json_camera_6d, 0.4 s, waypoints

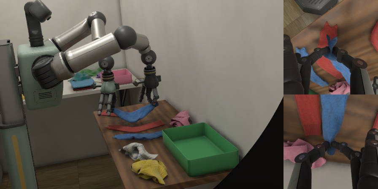R 55 40 1970, 9 96 28, -49 -20 85, 0, tips 0 -10 144, 23 84 143, 0 8 145, -23 78 145. L -150 70 1935, 9 96 27, 38 -29 88, 1, tips 0 11 144, 23 -88 140, 0 -8 145, -23 -78 145. Base. Camera 686, -9 -96 -27
{"right": {"position": [0.055, 0.040, 1.970], "rotation": [-0.865, 0.214, -0.454, -0.494, -0.203, 0.845], "gripper": 0.000, "thumb": [0.000, -0.010, 0.144], "index": [0.023, 0.084, 0.143], "middle": [0.000, 0.008, 0.145], "ring": [-0.023, 0.078, 0.145]}, "left": {"position": [-0.150, 0.070, 1.935], "rotation": [-0.921, -0.023, 0.388, 0.378, -0.285, 0.881], "gripper": 0.001, "thumb": [0.000, 0.011, 0.144], "index": [0.023, -0.088, 0.140], "middle": [0.000, -0.008, 0.145], "ring": [-0.023, -0.078, 0.145]}, "base": [0.000, 0.000, 0.000]}

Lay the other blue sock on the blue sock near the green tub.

{"right": {"position": [0.104, 0.079, 1.826], "rotation": [-0.935, 0.158, -0.319, -0.341, -0.144, 0.929], "gripper": 0.000, "thumb": [0.000, -0.003, 0.141], "index": [0.023, 0.089, 0.140], "middle": [0.000, -0.003, 0.140], "ring": [-0.023, 0.078, 0.145]}, "left": {"position": [-0.123, 0.101, 1.823], "rotation": [-0.935, 0.045, 0.353, 0.338, -0.193, 0.921], "gripper": 0.000, "thumb": [0.000, 0.004, 0.141], "index": [0.023, -0.089, 0.140], "middle": [0.000, 0.003, 0.141], "ring": [-0.023, -0.078, 0.145]}, "base": [0.000, 0.000, 0.000]}
